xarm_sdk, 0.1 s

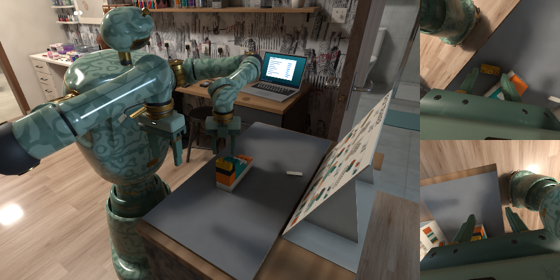R 437 -161 180, 0 0 -100, -100 -5 0, 66. L 446 87 62, -1 0 -100, 86 51 -1, 50. Base. Camera 856 -522 544, -52 68 -51, 81 59 -5
right.set_servo_cartesian([437.0, -161.2, 179.8, 180.0, -0.2, -87.3])
right.set_gripper_position(509)
left.set_servo_cartesian([446.1, 87.1, 61.6, -179.5, 0.0, 120.3])
left.set_gripper_position(388)
base.move(0.0, 0.0, 0.0)

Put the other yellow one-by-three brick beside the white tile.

right.set_servo_cartesian([437.0, -161.2, 179.6, 179.9, -0.2, -87.3])
left.set_servo_cartesian([447.4, 86.2, 57.0, -179.6, -0.3, 120.3])
base.move(0.2, -0.2, 0.0)
